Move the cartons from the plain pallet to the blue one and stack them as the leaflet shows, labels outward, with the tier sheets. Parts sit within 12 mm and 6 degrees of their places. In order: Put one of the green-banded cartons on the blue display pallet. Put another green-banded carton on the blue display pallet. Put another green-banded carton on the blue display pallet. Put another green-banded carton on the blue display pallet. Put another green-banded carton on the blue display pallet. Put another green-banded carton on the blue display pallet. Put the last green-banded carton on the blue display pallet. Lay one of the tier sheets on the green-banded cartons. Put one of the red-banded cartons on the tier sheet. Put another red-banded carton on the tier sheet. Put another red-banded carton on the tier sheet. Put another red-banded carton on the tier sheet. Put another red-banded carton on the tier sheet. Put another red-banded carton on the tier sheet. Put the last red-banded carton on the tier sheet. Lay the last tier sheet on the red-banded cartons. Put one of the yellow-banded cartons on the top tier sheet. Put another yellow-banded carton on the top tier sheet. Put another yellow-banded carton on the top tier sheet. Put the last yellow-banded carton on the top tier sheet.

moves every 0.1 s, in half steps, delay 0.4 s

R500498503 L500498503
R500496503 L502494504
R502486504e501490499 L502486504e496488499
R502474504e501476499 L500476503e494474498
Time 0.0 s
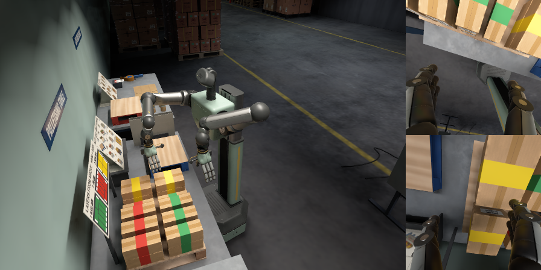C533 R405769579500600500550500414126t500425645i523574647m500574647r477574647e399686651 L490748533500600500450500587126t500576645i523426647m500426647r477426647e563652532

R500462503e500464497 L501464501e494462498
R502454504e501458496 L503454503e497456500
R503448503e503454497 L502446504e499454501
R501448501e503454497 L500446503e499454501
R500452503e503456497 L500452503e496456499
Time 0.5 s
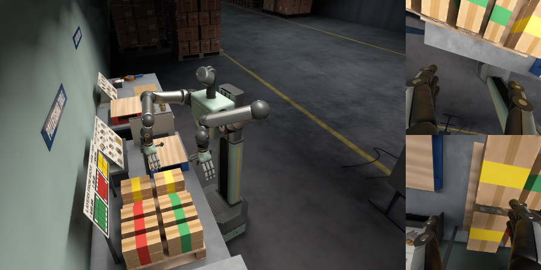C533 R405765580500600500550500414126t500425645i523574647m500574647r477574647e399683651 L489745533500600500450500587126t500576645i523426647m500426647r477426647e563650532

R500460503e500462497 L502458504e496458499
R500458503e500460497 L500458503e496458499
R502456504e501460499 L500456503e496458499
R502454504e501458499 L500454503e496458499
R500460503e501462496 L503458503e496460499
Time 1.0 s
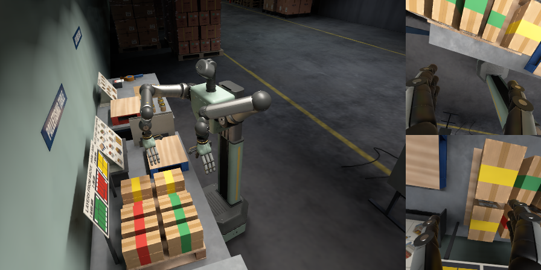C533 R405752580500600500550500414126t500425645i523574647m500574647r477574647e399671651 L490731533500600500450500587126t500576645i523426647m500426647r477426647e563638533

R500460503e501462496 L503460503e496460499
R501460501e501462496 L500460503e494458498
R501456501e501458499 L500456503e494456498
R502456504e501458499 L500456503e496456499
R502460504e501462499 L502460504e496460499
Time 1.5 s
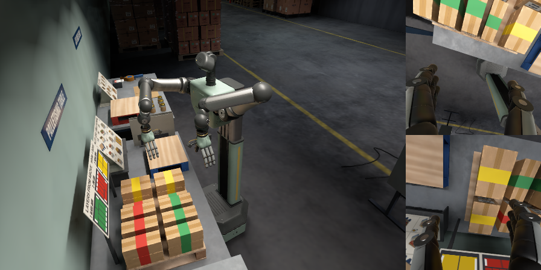C533 R405740580500600500550500414126t500425645i523574647m500574647r477574647e399658651 L490719533500600500450500587126t500576645i523426647m500426647r477426647e563625533

R502460504e500464497 L502460504e494460498
R500462503e500462497 L502460504e496460496
R500466503e500464497 L500466503e493460493
R502476504e500474497 L500478503e493470493
L502490504e494488495
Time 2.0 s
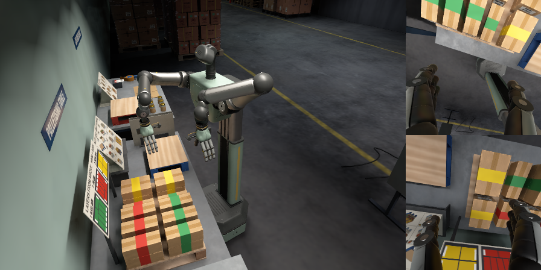C533 R405730579500600500550500414126t500425645i523574647m500574647r477574647e399649651 L490709533500600500450500587126t500576645i523426647m500426647r477426647e563615533

L502496504
R500498503
hold
hold
R503520521500510500500t500501500i500499500m500499500r500499500e494498513
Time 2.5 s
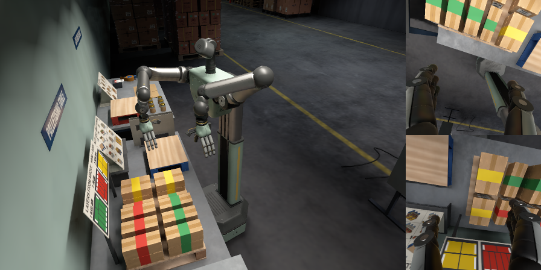C533 R405724579500600500550500414126t500425645i523574647m500574647r477574647e399641651 L490704533500600500450500587126t500576645i523426647m500426647r477426647e563608532

R504546541500520500500t500505500i500495500m500495500r500495500e486496528
R504568559500530500500t500508500i500492500m500492500r500492500e482494538
R504580571500536500500t500510500i500490500m500490500r500490500e481494542
R506592578499540499500t500510500i500490500m500490500r500490500e474520544
R506592578499540499500t500508500i500489500m500489500r500489500e469546547
R506590575500538500500t500507499i500489499m500489499r500489499
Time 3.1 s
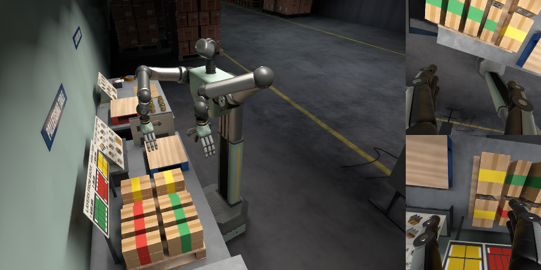C533 R405731585500600500541500409125t500427645i523571647m500571647r477571647e397640656 L490703533500600500450500587126t500576645i523426647m500426647r477426647e563608532

R505580566500534500500t500506499i500489499m500489499r500489499
R505562552500528500500t500506500i500496500m500496500r500496500
R504542538499520501500t500507499i500496500m500496500r500496500e488542529
R504522522499510501500t500508499i500497500m500497500r500497500
R502506510t500500501i500497500m500497500r500497500
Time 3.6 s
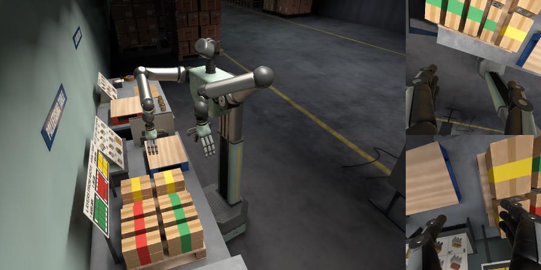C533 R406755604500600500506500400097t500440645i523554647m500554647r477554647e390651668 L489703533500600500450500587126t500576645i523426647m500426647r477426647e563607532

R500498503500500500500t500509501i500491500m500491500r500491500
Rt500501500i500499500m500499500r500499500
Rt500504499
B502506505
B507516514
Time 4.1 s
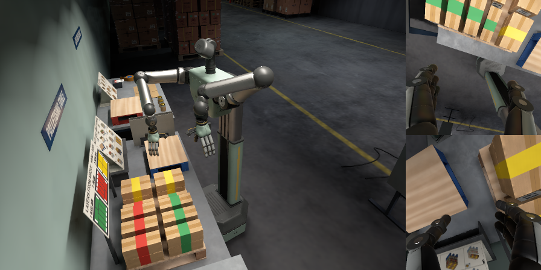C533 R407764611500600500494500400084t500446645i523548646m500548646r477548646e388657672 L489703533500600500450500587126t500576645i523426647m500426647r477426647e563608532

Rt500501500 B512528524
B515539532
R505500488 B518548539
B520554545
B522558548
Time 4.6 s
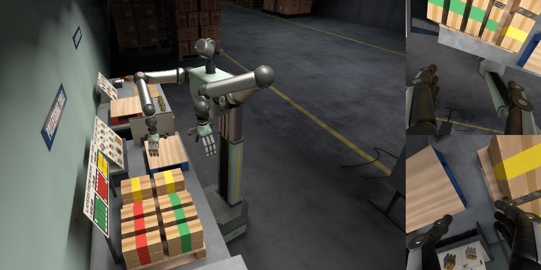C533 R408763605500600499497499400079t500450645i523547646m500547646r477547646e388657660 L493702530500600499448501585126t500576645i523426647m500426647r477426647e568608527

B522560550
B521558549
B520554546
B518548541
B516542535
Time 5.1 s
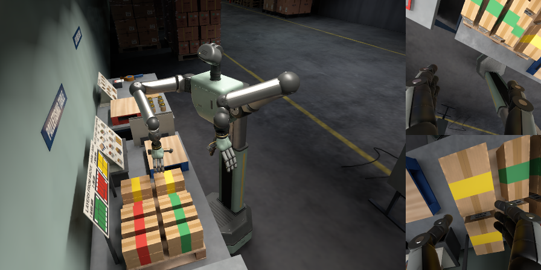C533 R424764557500600500513500401079t500451645i523547646m500547646r477547646e395657608 L520703496500600500435500576126t500576645i523426647m500426647r477426647e596608507

B512532527
B508520517
B504508507
hold
hold
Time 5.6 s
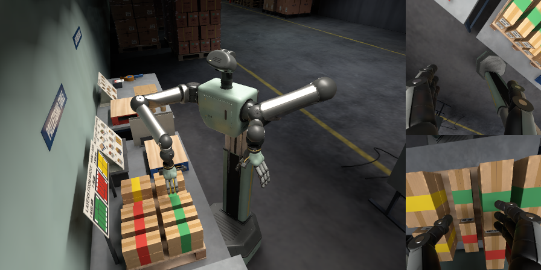C533 R445764518500600500527500404079t500451645i523547646m500547646r477547646e406657571 L548704472500600500424500566126t500576645i523426647m500426647r477426647e618608496

hold
hold
hold
hold
hold
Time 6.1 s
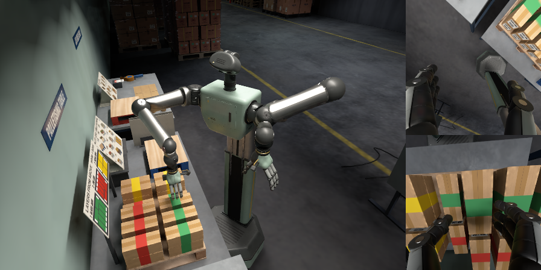C533 R448764511500600500530500405079t500451645i523547646m500547646r477547646e409657562 L553703469500600500423500563126t500576645i523426647m500426647r477426647e623607493

hold
hold
R498512487
R498528472
R500542479
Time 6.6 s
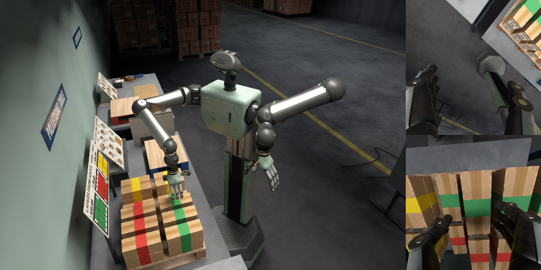C533 R449764510500600500530500405079t500451645i523547646m500547646r477547646e410657561 L554703468500600500422500563126t500576645i523426647m500426647r477426647e623608493

R501548493
R500552503
R499554507499502499500
R500546506
R500532503e508518491
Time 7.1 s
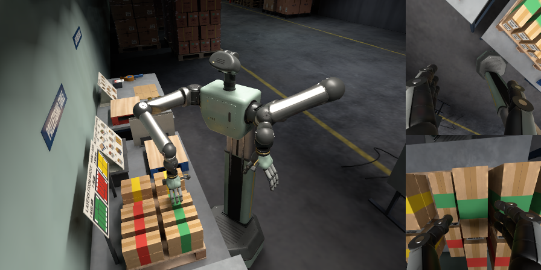C533 R449771506500600500530500405079t500451645i523547646m500547646r477547646e412662558 L554703468500600500423500563126t500576645i523426647m500426647r477426647e623608493

R501518501
hold
hold
R501498499
Rt500502500i500498500m500498500r500498500
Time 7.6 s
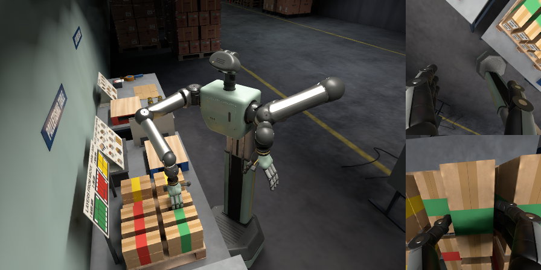C533 R449781507500600499529499404078t500451645i523547646m500547646r477546646e413668557 L554703468500600500423500563126t500576645i523426647m500426647r477426647e623608493

Rt500505500i500495500m500495500r500495500
Ri500495500m500495500r500495500
Rt500504500i500495500m500495500r500495500
Rt500498500i500495500m500495500r500496500
Rt500507500r500496500
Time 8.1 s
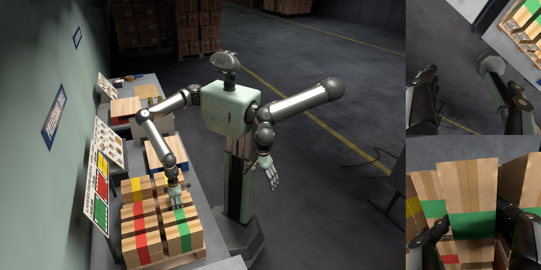C533 R449783507500600500529500404076t500451645i523546646m500545646r477545646e413669557 L554703468500600500423500563126t500576645i523426647m500426647r477426647e623608493

Rt500518498i500492499m500493499r500492499
Rt500527496i500490499m500490499r500489499
Rt500525496i500490499
Rt500526495i500487498m500486498r500486498
Rt500525496i500487499m500487499
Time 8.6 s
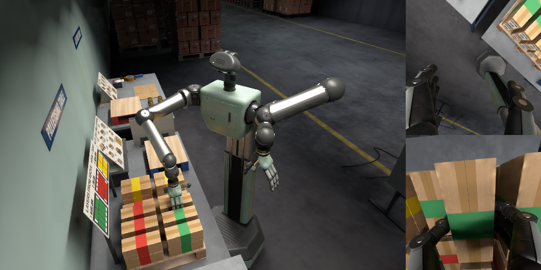C533 R449783507500600500529500404067t500455645i523540646m500540646r477540647e413669556 L554703468500600500422500563126t500576645i523426647m500426647r477426647e623608493

Rt500524497
Rt500523497i500488499m500488499r500487499
Rt500522497r500488499
Ri500489499m500489499
Rt500522497
R500496503
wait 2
R500466503
R499432504
R493398507499498501500
R485378516500494500500e483422528
R464386535500488500500e472424550
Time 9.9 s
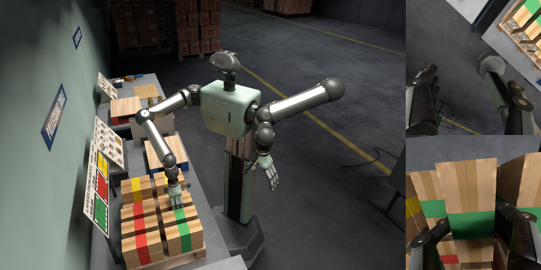C533 R449781507500600500529500404066t500456645i523540647m500540647r477540647e413668557 L554703468500600500423500563126t500576645i523426647m500426647r477426647e623608493

R444408554500480500500e463438572
R425450575501472501500e459458589
R413478589501468501500e458478602
R412496599500466500500e463490608
R415500601500464500500e467496615
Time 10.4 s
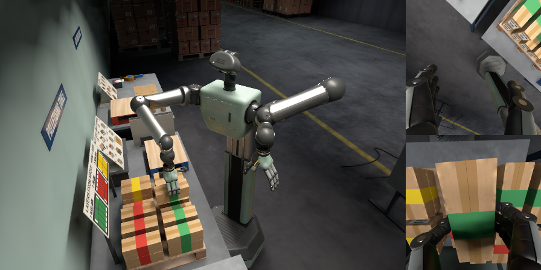C533 R442755513500600499538499407066t500456645i523540647m500540647r477540647e405650569 L554703468500600500422500563126t500576645i523426647m500426647r477426647e623607493

R424504604500464500500e478502612
R430508606501464501500e483512619
R434510607501462501500e490530622
R436510612500462500500e502532627
R442510614500462500500
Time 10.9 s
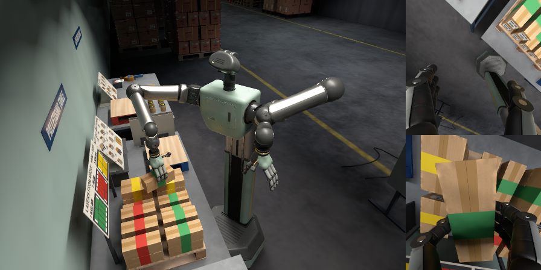C533 R421753536500600499562499422066t500456645i523540647m500540647r477540647e397647593 L554703468500600500423500563126t500576645i523426647m500426647r477426647e623608493

R450508616501462501500
R457510617501462501500
R463510617499462501500
R469510622500460503500
R476510620501460501500
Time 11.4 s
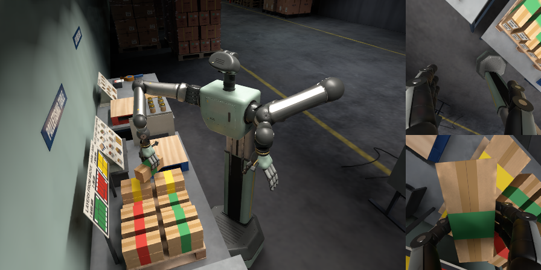C533 R402758569500600500587499452066t500456645i523540647m500540647r477540647e397656636 L554703468500600500423500563126t500576645i523426647m500426647r477426647e623608493

R483516621501462501500e570528596
R489524621500462500500e570506584
R493532622501462501500
R499536619500464503500
R506538617500464503500
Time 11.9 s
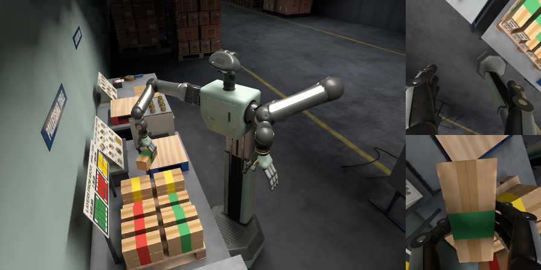C533 R394762598501600499598499482066t500456645i523540647m500540647r477540647e410666662 L554703468500600500423500563126t500576645i523426647m500426647r477426647e623608493

R511540617500466500500
R517540617500466500500e566494543
R521538612499466501500e567496538
R525536613500468503500e558490531
R530536614501468501500e551488524 Le500502500
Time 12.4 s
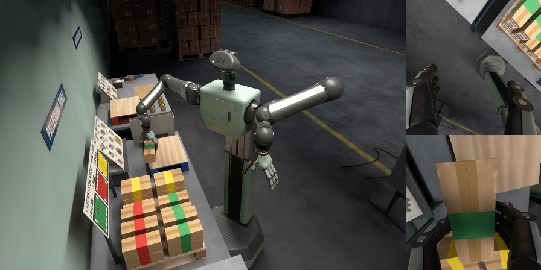C533 R394775635501600500598499519066t500456645i523540647m500540647r477540647e433666684 L554703468500600500423500563126t500576645i523426647m500426647r477426647e623608492

R532534609500470500500e544492517
R530530596499474501500e533492514
R527530575500478503500e519496509
R518524548501486501500e509500502
R510510522500494500500e501504501
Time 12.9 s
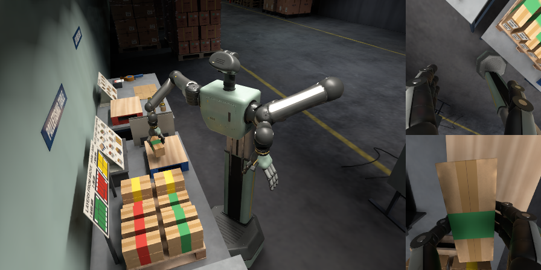C533 R400787665501600500588500548066t500456645i523540647m500540647r477540647e447664692 L554703468500600500423500563126t500576645i523426647m500426647r477426647e623608492

R503498505500498500500
hold
hold
hold
hold
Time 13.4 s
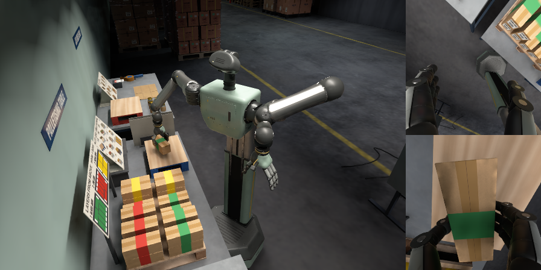C533 R403793677500600499582500558066t500456645i523540647m500540647r477540647e450664693 L554703469500600500423500563126t500576645i523426647m500426647r477426647e623608492

R504494498
R505494497
hold
hold
hold
R485494511499506501500
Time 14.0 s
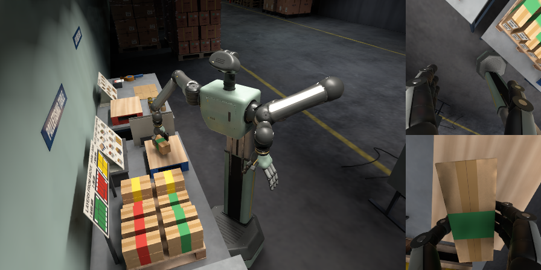C533 R404793677500600500582500558066t500456645i523540647m500540647r477540647e450664693 L554703468500600500423500563126t500576645i523426647m500426647r477426647e623608492

R466496526499514501500
R447500541500520500500
R439500550501524501500e467520486
R434500554501526501500e462524482
R438502552500524500500e459524477
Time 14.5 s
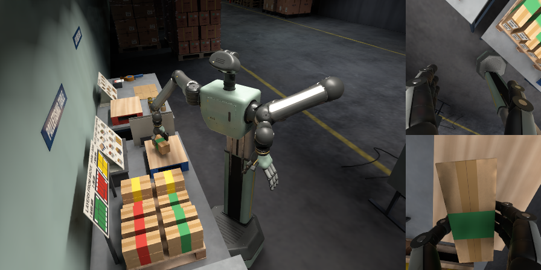C533 R401793679500600499583500555066t500456645i523540647m500540647r477540647e449664693 L554703468500600500423500563126t500576645i523426647m500426647r477426647e623608492

R443504546501522501500
R457508537501518501500
R476510521501510501500e475522483
R485508514e502540494
R496510507501502501500e527564503
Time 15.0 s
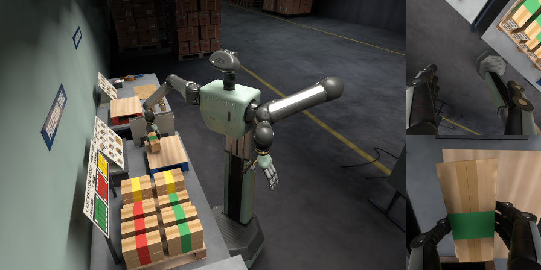C533 R383796694500600500594500533066t500456645i523540647m500540647r477540647e437671687 L553703469500600500423500563126t500576645i523426647m500426647r477426647e623608492

R504514501e528566501
R505516497e515550495
R503506497e504528496
Re500510497
hold
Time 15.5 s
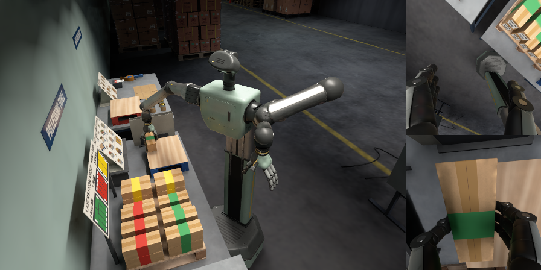C533 R379801697500600500596500528066t500456645i523540647m500540647r477540647e438684685 L554703468500600500423500563126t500576645i523426647m500426647r477426647e623608492

R503498500
R503494500500500500500
hold
hold
hold
R503492500
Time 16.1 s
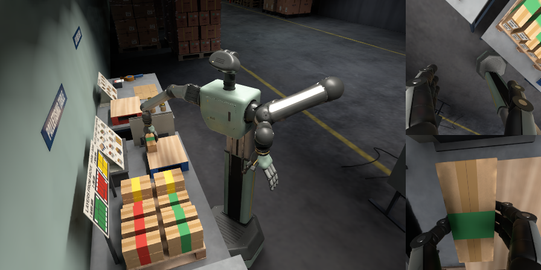C533 R379802697500600500596500529066t500456645i523540647m500540647r477540647e438687684 L554703468500600500423500563126t500576645i523426647m500426647r477426647e623608492

hold
hold
hold
hold
R503498500t500511499i500494499m500494499r500494499
Rt500501500i500499500m500499500r500499500
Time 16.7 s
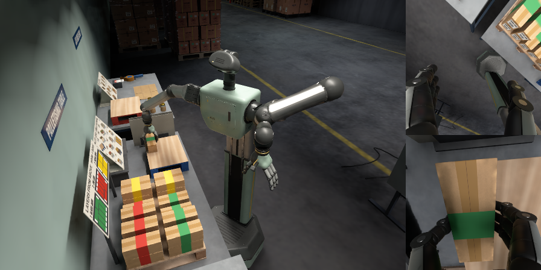C533 R379802697501600501596499529066t500456645i523540647m500540647r477540647e439687684 L553703468500600500423500563126t500576645i523426647m500426647r477426647e623608492

Rt500499500i500501500m500501500r500501500
hold
Rt500499500i500501500m500501500r500501500
Ri500501500m500501500r500501500
Rt500495500i500506500m500506500r500506500
Ri500506500m500506500r500506500
hold
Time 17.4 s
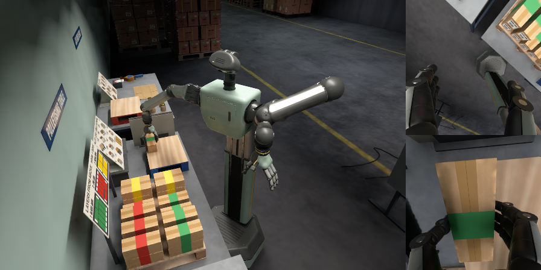C533 R379802697500600500596500528070t500454645i523541647m500541647r477541647e438687684 L554703468500600500422500563126t500576645i523426647m500426647r477426647e623608492

Rt500499500
Rt500501500
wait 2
R501468499499500501500
R501438493
R501418472500504500500
R499414443500510500500e530472521
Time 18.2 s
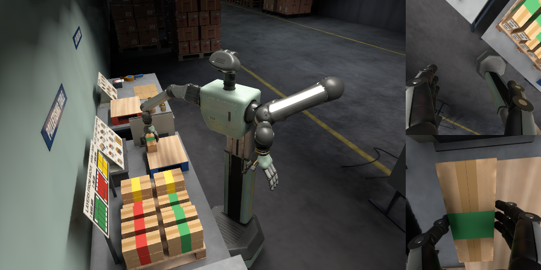C533 R379802697500600500596500529080t500450645i523547647m500547647r477547647e438687684 L554703468500600500423500563126t500576645i523426647m500426647r477426647e623608492

R499438408500516500500e518494510
R499468381500522500500e500512497
R499486371500524500500e480500490
R503488367499524499500e467486486
R509488366499524499500e455476481
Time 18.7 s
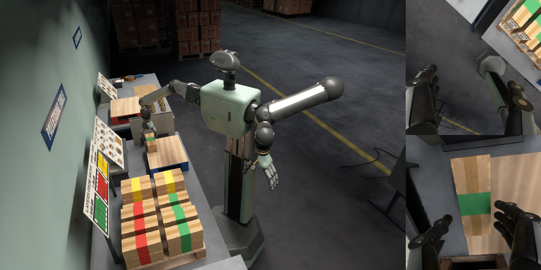C533 R379787690500600500597500525079t500450645i523547647m500547647r477547647e444680689 L554703468500600500423500563126t500576645i523426647m500426647r477426647e623608492

R513488370500524500500e443466474
R518488369500524500500e439468467
R521488371497524500500e431460457
R523486371497526500500e425454446
R530488369499526499500e422468434
